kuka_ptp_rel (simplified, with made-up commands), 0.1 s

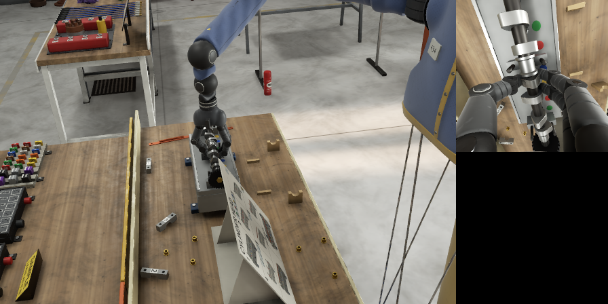R joints 94 54 -115 102 -70 -2 -25, 717 -409 157, -3 -1 -100, -95 30 2, 23, tips 0 -25 176, 15 16 178, -15 24 178. Torso joints 886. Base. Camera 873 1090 1081, -12 -84 -52, -98 17 -5

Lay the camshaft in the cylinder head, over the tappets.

PTP_REL {A1 -0.18, A2 -0.13, A3 -0.02, A4 -0.31, A5 -0.03, A6 0.29, A7 -0.18}
GRIP(7.8)
